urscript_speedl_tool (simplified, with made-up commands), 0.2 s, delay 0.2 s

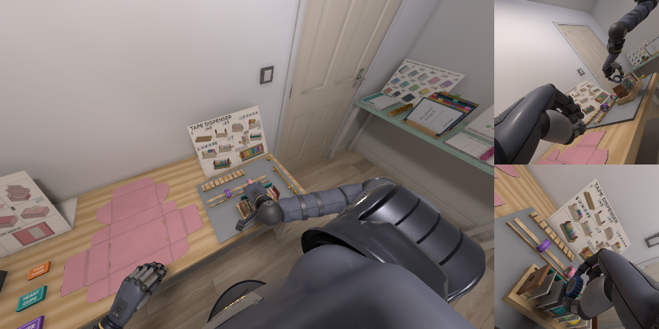R 25 629 363, 11 94 33, -51 -24 83, 25, tips 15 19 124, 15 73 125, 7 45 62, -10 43 56, -22 42 51. L -272 627 87, 35 62 70, -28 79 -55, 5, tips 15 -37 125, 21 -57 125, 4 -57 126, -13 -58 122, -28 -59 109. Base. Head -34 49. Camera 759, 0 75 66, 100 0 0

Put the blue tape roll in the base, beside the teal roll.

right: speedl(in_tool([0.009, -0.001, 0.007, 0.00, 0.00, 0.00]), a=5)
right: rq_move(229)
right: set_thumb([0.000, 0.000, 0.000])
right: set_index([0.000, 0.000, 0.000])
right: set_middle([0.000, 0.000, 0.000])
right: set_ring([0.000, 0.000, 0.000])
right: set_little([0.000, 0.000, 0.000])
left: speedl(in_tool([0.000, 0.000, 0.000, 0.00, 0.00, 0.00]), a=5)
left: rq_move(242)
left: set_thumb([0.000, 0.000, 0.000])
left: set_index([0.000, 0.000, 0.000])
left: set_middle([0.000, 0.000, 0.000])
left: set_ring([0.000, 0.000, 0.000])
left: set_little([0.000, 0.000, 0.000])
set_base([0.000, 0.000, 0.00])
set_head([0.00, 0.00])
